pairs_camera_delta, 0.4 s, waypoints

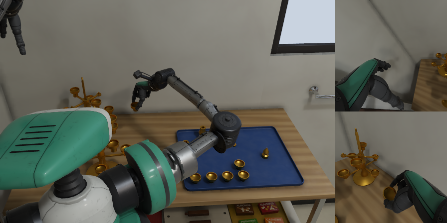R -136 -32 1381, -38 83 41, -37 -54 75, 22, tips 15 21 124, 15 72 125, 7 45 63, -10 43 56, -22 41 51. L -443 -196 919, -10 76 64, 75 48 -46, 96, tips 15 12 123, 21 -106 124, 4 -106 125, -13 -107 122, -28 -104 102. Base. Camera 967, 1 -81 -58

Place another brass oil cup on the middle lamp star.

R: position x=-127 y=-77 z=+31 rotation rx=+0.1 ry=+7.6 rz=+5.3 grip=-15 thumb thumb_x=+1 thumb_y=+20 thumb_z=-4 index index_x=+2 index_y=-19 index_z=-5 middle middle_x=+0 middle_y=+0 middle_z=+0 ring ring_x=+0 ring_y=-1 ring_z=+0 little little_x=+0 little_y=+0 little_z=+1 | L: position x=+0 y=+0 z=+0 | base forward=+0 left=+0 turn_left=+0.0
